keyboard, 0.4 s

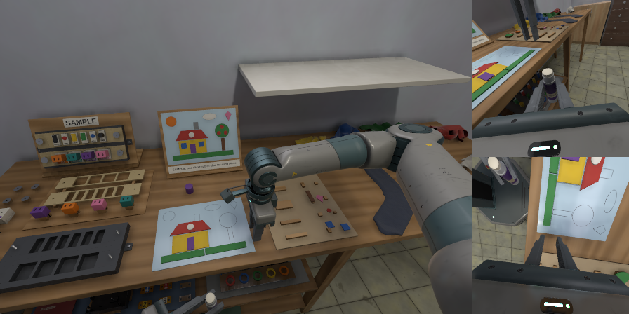R 59 562 336, 0 100 0, -18 0 98, 31. L -56 630 174, 70 42 58, 64 0 -77, 27. Base. Head -12 39. Camera 1405, 0 63 78, 100 0 0

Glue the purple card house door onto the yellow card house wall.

R> d98 r2 w11 L> x26
